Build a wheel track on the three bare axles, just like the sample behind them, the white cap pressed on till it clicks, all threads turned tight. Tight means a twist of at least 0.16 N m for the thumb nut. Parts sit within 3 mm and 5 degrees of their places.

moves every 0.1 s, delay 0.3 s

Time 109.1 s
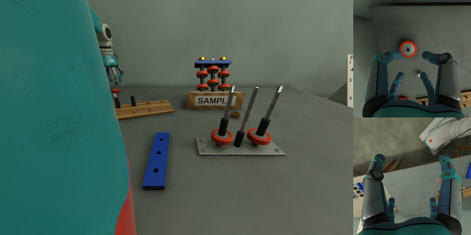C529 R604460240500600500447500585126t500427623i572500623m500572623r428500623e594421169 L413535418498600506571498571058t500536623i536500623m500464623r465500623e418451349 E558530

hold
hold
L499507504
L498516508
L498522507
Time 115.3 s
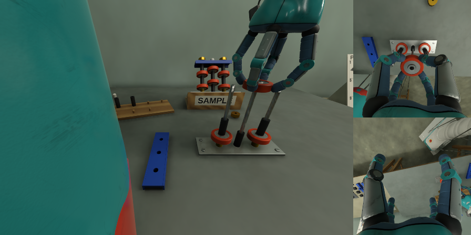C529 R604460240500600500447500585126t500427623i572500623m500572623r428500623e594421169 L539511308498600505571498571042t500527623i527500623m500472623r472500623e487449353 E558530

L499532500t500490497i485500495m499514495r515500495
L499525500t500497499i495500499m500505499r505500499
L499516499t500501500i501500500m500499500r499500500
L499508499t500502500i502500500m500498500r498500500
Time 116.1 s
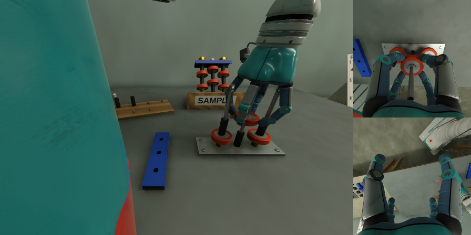C529 R604460240500600500447500585126t500427623i572500623m500572623r428500623e594421169 L539529308498600505570498571046t500529623i529500623m500470623r470500623e490459354 E558530

L499452500t500503500m500498500
L495453502
L489461506t500496500i495500500m500504500r505500500
L476476515499500500500t500488500i487500500m500512500r512500500
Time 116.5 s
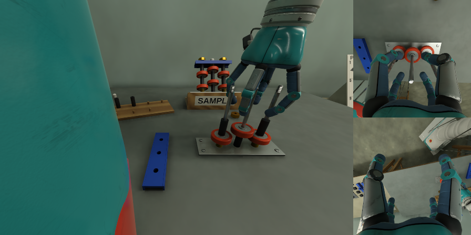C529 R604460240500600500447500585126t500427623i572500623m500572623r428500623e594421169 L539520308498600505571498571055t500534623i535500623m500465623r465500623e489453354 E558530

L462491525t500488500i487500500r512500500
L452504532499500499500t500489500i488500500m500512500r512500500
L448511534t500496499i494500498m500506498r506500498
L446514534499500500500t500497500i496500500m500503500r503500500
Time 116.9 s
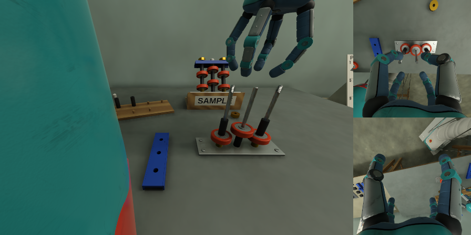C529 R604460240500600500447500585126t500427623i572500623m500572623r428500623e594421169 L534504311498600505571498571048t500531623i531500624m500469623r469500623e480446355 E558530

L447515534t500497499i495500498m500504499r505500498
L447516535499500500500t500492497i488500495m500511496r511500496
L447517535t500499499i497500499m500502499r502500499
L446517535499500500500t500496499i493500498m500506498r506500498
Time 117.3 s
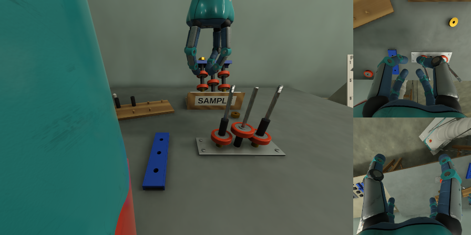C529 R604460240500600500447500585126t500427623i572500623m500572623r428500623e594421169 L513508325499600504571498571028t500521623i520500623m500479622r479500623e451447359 E558530

L447517535499500500500t500503502i506500503m500496503r495500503
L447517535e454493465
L448516535499500500500
L450515533
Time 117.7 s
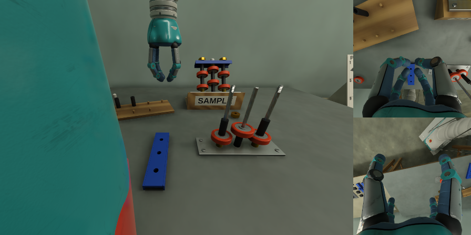C529 R604460240500600500447500585126t500427623i572500623m500572623r428500623e594421169 L490516340499600502571499571018t500517621i513500621m500485621r485500621e421446349 E558530

L453515531m500499500
L463512525500501500500
L473508518
L485504510500500500500
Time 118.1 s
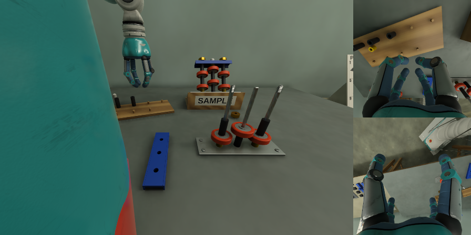C529 R604460240500600500447500585126t500427623i572500623m500572623r428500623e594421169 L468523355500600500570500571023t500519623i518500623m500482623r481500623e404442335 E558530

hold
hold
hold
hold
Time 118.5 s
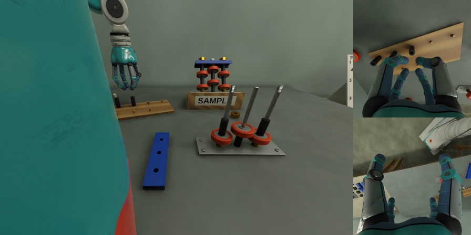C529 R604460240500600500447500585126t500427623i572500623m500572623r428500623e594421169 L456528363500600500571500571024t500519623i519500623m500481623r481500623e401441330 E558530

hold
L501499499
hold
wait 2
L499508504
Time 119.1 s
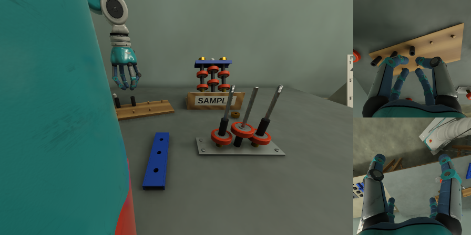C529 R604460240500600500447500585126t500427623i572500623m500572623r428500623e594421169 L456528363500600500571500571024t500519623i519500623m500481623r481500623e401441330 E558530

L499517508
L499523507
L499523503t500496500i496500500m500504500r505500500
L499519500t500495500i495500500m500505500
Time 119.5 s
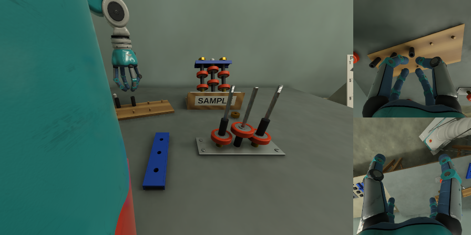C529 R604460240500600500447500585126t500427623i572500623m500572623r428500623e594421169 L456530365500600500571500571024t500519623i519500623m500481623r481500623e402441331 E558530

L499514500t500495500i495500500m500505500r506500500
L499507500t500495500i495500500m500505500r506500500
Lt500495500i495500500m500505500r506500500
Lt500499500i497500500m500505500r506500500
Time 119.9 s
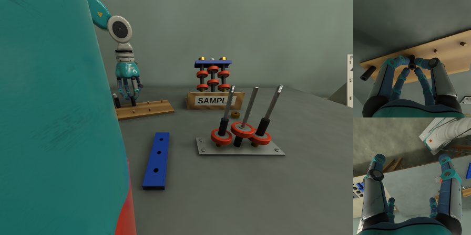C529 R604460240500600500447500585126t500427623i572500623m500572623r428500623e594421169 L456540366500600500571500571017t500515623i516500623m500484623r485500624e406442336 E558530

L500497499t500497498i494500497m500506497r506500497e496502498
L500487499t500491494i487500492m500513492r513500491
L503475498t500486492i480500488m500519488r520500487
L512465491i480500488m500519488r520500487
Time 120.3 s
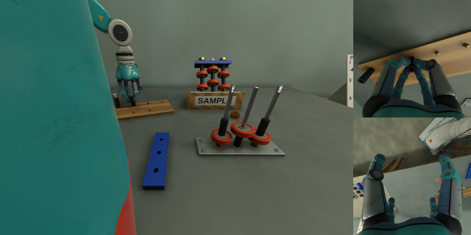C529 R604460240500600500447500585126t500427623i572500623m500572623r428500623e594421169 L456541366500600500571500571012t500513624i513500624m500487624r488500625e406443337 E558530

L523461483r519500488
L535464475
L543470469m500518489
L547475466
